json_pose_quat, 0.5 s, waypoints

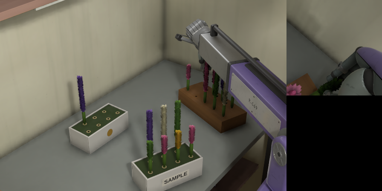R 619 -516 149, 0 0 -100, 0 -100 0, 13, tips 15 33 122, 23 62 123, 7 60 123, -9 31 78, -18 33 70. Camera -139 899 986, 52 -68 -52, -80 -59 -2
{"arm": {"position": [0.619, -0.516, 0.149], "rotation": [0.000, 1.000, 0.000, 0.002], "gripper": 0.013, "thumb": [0.015, 0.033, 0.122], "index": [0.023, 0.062, 0.123], "middle": [0.007, 0.060, 0.123], "ring": [-0.009, 0.031, 0.078], "little": [-0.018, 0.033, 0.070]}}

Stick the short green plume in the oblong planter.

{"arm": {"position": [0.619, -0.516, 0.159], "gripper": 0.000, "thumb": [0.016, 0.047, 0.117], "index": [0.022, 0.054, 0.121], "middle": [0.005, 0.055, 0.120], "ring": [-0.009, 0.029, 0.071], "little": [-0.016, 0.031, 0.062]}}
